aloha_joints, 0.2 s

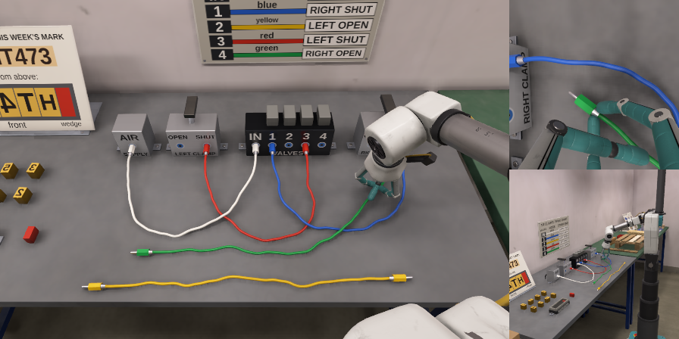R joints 58 76 -79 87 -119 58 64, 526 -556 876, 29 -26 -92, -68 62 -39, 37, tips 0 53 154, 8 5 201, -10 5 201. Torso joints 469. Base. Camera 41 -193 1594, 62 -7 -78, -13 -99 -2
[1.013, 1.327, -1.375, 1.521, -2.080, 1.004, 1.118, 0.21, 0.000, 0.053, 0.154, 0.008, 0.005, 0.201, -0.010, 0.005, 0.201, 0.469, 0.000, 0.000, 0.000]

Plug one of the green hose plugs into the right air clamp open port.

[1.039, 1.379, -1.348, 1.509, -1.975, 0.977, 0.863, 0.12, 0.000, 0.053, 0.155, 0.001, 0.002, 0.199, 0.000, 0.001, 0.199, 0.469, 0.000, 0.000, 0.000]
